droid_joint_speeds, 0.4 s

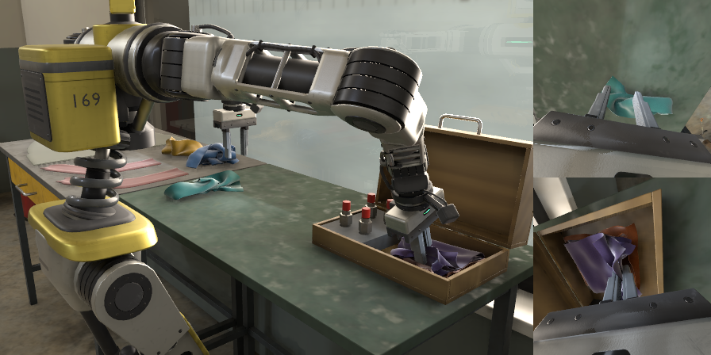R joints 81 79 -112 108 -116 46 -49, 416 -395 802, 34 0 -94, -94 0 -34, 5. L joints 89 52 -102 104 87 -78 -42, 436 232 882, 0 0 -100, -100 7 0, 40. Torso joints 403. Base. Camera -343 -896 1207, 59 76 -28, 78 -62 -1

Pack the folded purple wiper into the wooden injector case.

[0.06, -0.12, 0.03, -0.14, 0.33, 0.25, -0.20, 0.82, 0.00, 0.00, 0.00, 0.00, 0.00, 0.00, 0.00, 0.64, 0.000, 0.000, 0.000, 0.000]
